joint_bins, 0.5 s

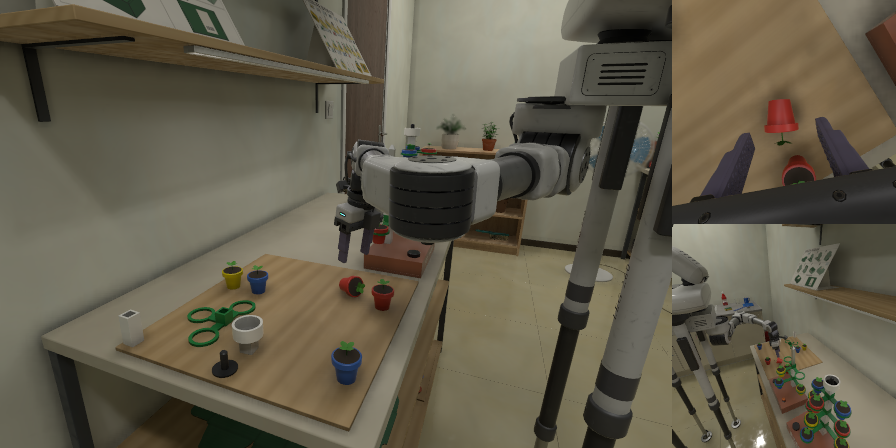R joints -71 89 91 137 98 84 -44, 600 -1 112, 14 -6 -99, -39 -92 0, 64. Torso joints 643. Base. Camera 329 758 434, 37 -88 -30, -92 -39 1

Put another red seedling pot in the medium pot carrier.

117 125 137 131 135 120 157 148 128 128 128 128
